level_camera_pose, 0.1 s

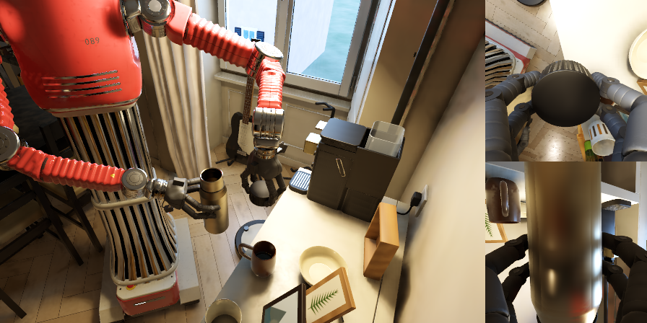R -79 652 618, 94 34 6, -6 0 100, 72, tips 18 -45 146, 18 43 145, -18 42 146, -18 -44 146. L 63 600 599, -1 100 0, 71 1 -70, 55, tips 19 35 146, 18 -36 146, -18 -36 146, -18 35 146. Camera 799, 1 63 78, 100 -1 0
R480663405594534506494500600072t500500500i500500500m500500500r500500500 L516650400499600500571501430055t500500500i500500500m500500500r500500500

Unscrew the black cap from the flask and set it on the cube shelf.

R480663405594534506494500600057t500532493i500455486m500456487r500547485 L521661399500600500550500413040t499471491i502544482m502544481r502457482
